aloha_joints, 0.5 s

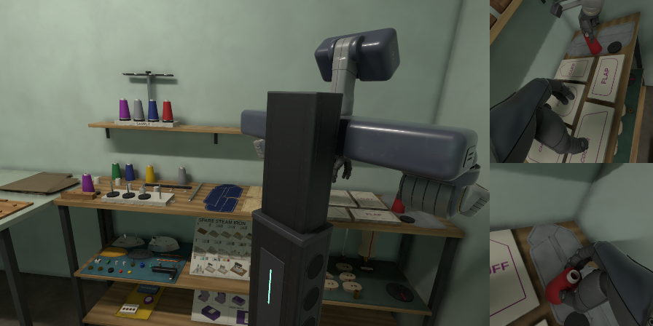R joints -1 76 -69 43 44 -58 56, 711 37 85, 4 25 -97, 99 -10 1, 31, tips 15 23 124, 24 68 125, 7 70 125, -10 42 56, -22 42 51. L joints 56 83 -67 132 64 -99 66, 395 176 193, 0 0 -100, -100 0 0, 70, tips 15 -4 125, 24 -90 125, 6 -89 125, -10 -40 66, -21 -39 60. Torso joints 516. Base. Camera -546 -347 522, 61 75 -27, 78 -62 3
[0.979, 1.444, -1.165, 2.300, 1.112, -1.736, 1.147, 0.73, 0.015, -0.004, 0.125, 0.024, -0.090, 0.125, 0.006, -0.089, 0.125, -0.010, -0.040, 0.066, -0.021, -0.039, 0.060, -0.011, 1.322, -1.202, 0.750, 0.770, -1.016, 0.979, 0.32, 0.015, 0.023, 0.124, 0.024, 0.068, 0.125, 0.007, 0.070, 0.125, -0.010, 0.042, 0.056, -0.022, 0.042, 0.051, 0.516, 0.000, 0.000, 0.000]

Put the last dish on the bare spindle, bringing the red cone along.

[0.980, 1.443, -1.165, 2.300, 1.112, -1.736, 1.146, 0.73, 0.015, -0.004, 0.125, 0.024, -0.090, 0.125, 0.006, -0.089, 0.125, -0.010, -0.041, 0.066, -0.021, -0.039, 0.060, 0.252, 1.336, -1.214, 1.222, 0.802, -1.244, 1.065, 0.17, 0.019, 0.056, 0.112, 0.022, 0.051, 0.120, 0.006, 0.053, 0.119, -0.011, 0.043, 0.056, -0.021, 0.041, 0.051, 0.517, 0.000, 0.000, 0.000]
